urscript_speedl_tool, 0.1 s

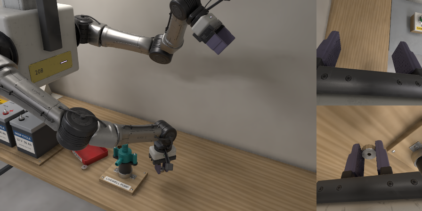R 50 731 813, 1 100 0, -92 1 -39, 23. L 216 215 809, 73 57 -37, -45 0 -89, 94. Base. Camera 808, 2 48 88, 100 -5 0

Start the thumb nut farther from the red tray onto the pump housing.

speedl(in_tool([-0.053, 0.065, -0.165, 0.00, 0.00, -1.86]), a=5) # right
rq_move(253) # right
speedl(in_tool([0.000, 0.000, 0.000, 0.00, 0.00, 0.00]), a=5) # left
rq_move(0) # left
set_base([0.000, 0.000, 0.00])
